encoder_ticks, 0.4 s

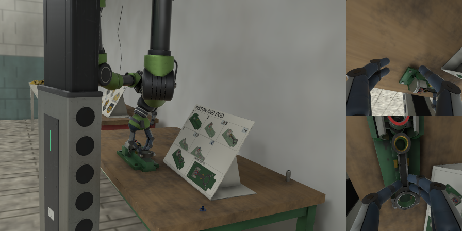R joints -55 -9 93 29 -96 70, 230 42 73, 14 -6 -99, 95 -25 15, 11, tips 0 -13 144, 12 14 146, -12 18 146. L joints 22 0 91 46 -107 84, 416 260 134, -11 -15 -98, 11 -99 13, 62, tips 0 40 146, 12 -39 147, -12 -39 147. Torso joints 830. Base. Camera -572 -1014 451, 67 73 -17, 74 -67 6
1427,1949,3106,2375,951,2847,11,0,-13,144,12,14,146,-12,18,146,2296,2043,3088,2571,825,3007,62,0,40,146,12,-39,147,-12,-39,147,830,0,0,2048

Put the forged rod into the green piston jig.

1426,1956,3076,2374,969,2838,0,0,13,131,12,-13,133,-12,-3,137,2297,2043,3088,2571,825,3007,62,0,40,146,12,-39,147,-12,-40,147,830,0,0,2048
